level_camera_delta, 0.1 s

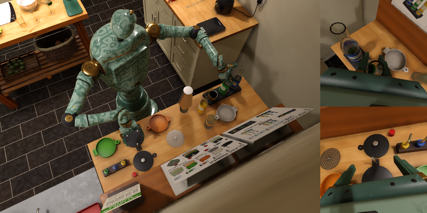R -169 1315 402, 33 77 -54, -85 -1 -53, 110. L 506 1249 808, 62 73 -29, -45 2 -89, 27. Base. Camera 1444, 0 90 44, 100 0 0

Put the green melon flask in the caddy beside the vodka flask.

R500500500 L499505501500500501473 B500500500
